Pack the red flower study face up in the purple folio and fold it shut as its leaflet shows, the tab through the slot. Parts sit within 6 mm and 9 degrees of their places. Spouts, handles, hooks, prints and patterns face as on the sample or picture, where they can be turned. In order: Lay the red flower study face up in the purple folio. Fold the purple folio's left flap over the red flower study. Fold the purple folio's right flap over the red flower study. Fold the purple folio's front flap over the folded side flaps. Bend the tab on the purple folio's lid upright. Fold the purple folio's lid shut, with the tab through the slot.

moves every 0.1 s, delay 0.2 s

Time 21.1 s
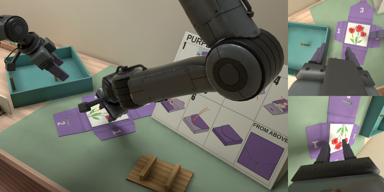C533 R468639444477580555437445554053e537551358 L430616469544581539542520412064e340554389

R503497503501485490500
R504498504500485490500
R505498505500485489500
R505497505500485490500
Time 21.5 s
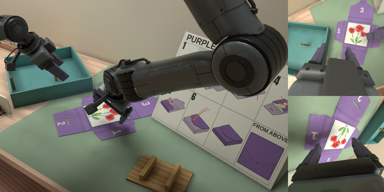C533 R470637445478583551418456537094e541551362 L430616469544581539542520412064e340554389

R504498504500485490500
R504499504500485490500
R504498504500484491500e509499513
R505498505500484491500e510498514
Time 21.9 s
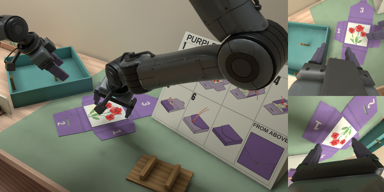C533 R472636447480586547407469518094e543551365 L430616469544581539542520412064e340554389

R505499505500484491500
R504499504500484491500
R504499504500484491500
R505500504500484492500
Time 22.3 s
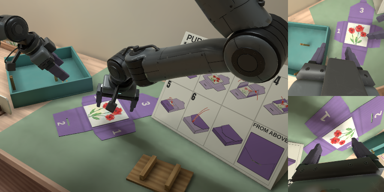C533 R474636449482589542402484491094e547550372 L430616469544581539542520412064e340554389

R505500505499484492500
R505500504499484492500
R504500505500484492500
R505501504499484492500
